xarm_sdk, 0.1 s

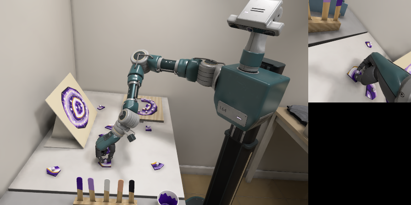R 512 -270 823, 0 1 -100, 98 -21 0, 2, tips 15 34 125, 16 59 126, 6 43 74, -10 40 66, -21 39 60. Base. Camera 805 391 1512, -55 -69 -47, -81 58 10
arm.set_servo_cartesian([512.2, -270.5, 823.3, 179.8, -0.4, 77.7])
arm.set_gripper_position(19)
arm.move_thumb(15.1, 33.9, 124.7)
arm.move_index(15.8, 58.9, 125.9)
arm.move_middle(6.0, 43.4, 74.1)
arm.move_ring(-9.8, 40.2, 66.1)
arm.move_little(-21.1, 39.5, 59.8)
base.move(0.0, 0.0, 0.0)

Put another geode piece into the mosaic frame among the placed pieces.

arm.set_servo_cartesian([511.7, -270.5, 821.7, 180.0, -0.3, 77.7])
arm.set_gripper_position(4)
arm.move_thumb(16.2, 46.1, 120.5)
arm.move_index(17.8, 46.8, 121.7)
arm.move_middle(6.0, 43.3, 71.1)
arm.move_ring(-9.8, 40.2, 63.1)
arm.move_little(-21.1, 39.5, 56.8)
base.move(-0.1, -0.1, 0.0)
